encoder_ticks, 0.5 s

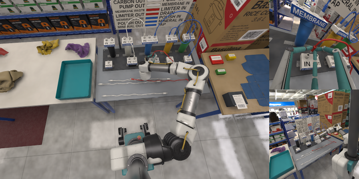R joints 112 35 -122 99 -154 80 23, 789 -291 879, 81 -46 -36, -49 -87 0, 5, tips 0 -12 198, 3 7 196, -4 7 197. Torso joints 243. Base. Camera 156 -16 1739, 35 -5 -93, -16 -99 0
3321,2452,656,3177,300,2953,2314,5,0,-12,198,3,7,196,-4,7,197,243,0,0,2048

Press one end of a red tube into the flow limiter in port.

3306,2441,652,3167,290,2956,2318,55,0,26,180,-32,-19,172,33,-19,172,243,0,0,2048
